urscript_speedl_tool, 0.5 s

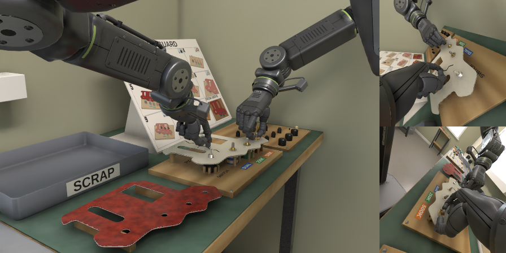R 157 243 776, -3 100 -4, -65 -5 -76, 9, tips 14 24 90, 15 55 91, 5 36 62, -8 34 56, -18 33 50. L 5 237 675, -9 99 11, -52 5 -85, 0, tips 27 -66 80, 24 -92 102, 5 -33 54, -8 -32 50, -19 -32 46. Base. Camera 273, 0 26 96, 100 -1 0

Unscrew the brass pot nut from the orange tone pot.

speedl(in_tool([0.002, 0.003, -0.001, 0.00, 0.04, -0.71]), a=5) # right
rq_move(255) # right
set_thumb([0.003, 0.016, -0.007]) # right
set_index([0.003, -0.016, -0.006]) # right
set_middle([0.000, 0.000, -0.005]) # right
set_ring([0.000, 0.000, -0.004]) # right
set_little([0.000, 0.000, -0.003]) # right
speedl(in_tool([0.000, 0.000, 0.000, 0.00, 0.00, 0.00]), a=5) # left
rq_move(254) # left
set_thumb([0.000, 0.000, 0.000]) # left
set_index([0.000, 0.000, 0.000]) # left
set_middle([0.000, 0.000, 0.000]) # left
set_ring([0.000, 0.000, 0.000]) # left
set_little([0.000, 0.000, 0.000]) # left
set_base([0.000, 0.000, 0.000])
